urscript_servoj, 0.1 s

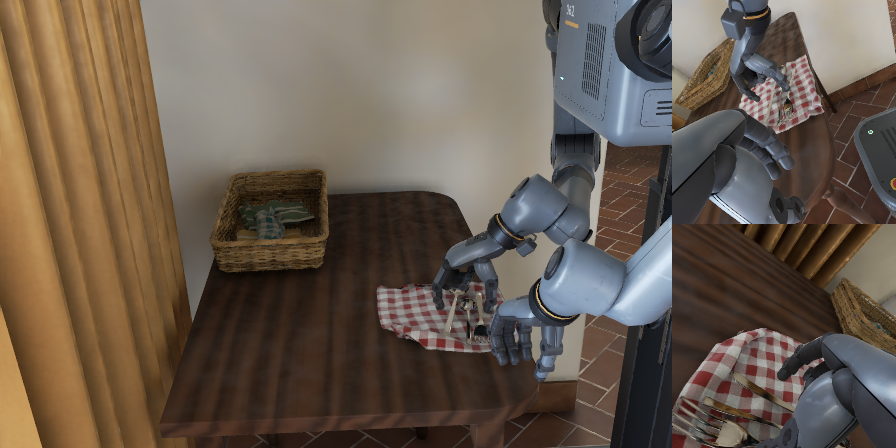R joints -9 8 -71 103 -43 -91 88, 308 39 42, 1 -1 -100, 93 -36 1, 44, tips 17 5 123, 27 87 125, 6 44 75, -13 40 67. L joints 29 103 -98 128 -11 10 42, 260 264 73, -1 -1 -100, -31 95 0, 29, tips 17 -24 123, 26 -70 125, 6 -70 124, -15 -70 121. Torso joints 723. Base. Camera 538 1063 648, -1 -92 -40, -100 3 -4
servoj([-0.1567, 0.1452, -1.2311, 1.7901, -0.7447, -1.5844, 1.5358]) # right
rq_move(139) # right
set_thumb([0.017, 0.005, 0.123]) # right
set_index([0.027, 0.087, 0.125]) # right
set_middle([0.006, 0.044, 0.075]) # right
set_ring([-0.013, 0.040, 0.067]) # right
servoj([0.4998, 1.7968, -1.7181, 2.2372, -0.1843, 0.1740, 0.7267]) # left
rq_move(177) # left
set_thumb([0.017, -0.024, 0.123]) # left
set_index([0.026, -0.070, 0.125]) # left
set_middle([0.006, -0.070, 0.124]) # left
set_ring([-0.015, -0.070, 0.121]) # left
set_torso([0.723])
set_base([0.000, 0.000, 0.0000])

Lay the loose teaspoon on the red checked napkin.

servoj([-0.1444, 0.1616, -1.2344, 1.8012, -0.7279, -1.5584, 1.5008]) # right
set_index([0.028, 0.087, 0.125]) # right
set_middle([0.006, 0.044, 0.074]) # right
rq_move(178) # left
set_index([0.025, -0.070, 0.125]) # left
set_ring([-0.014, -0.070, 0.121]) # left
set_base([0.000, 0.000, 0.0001])
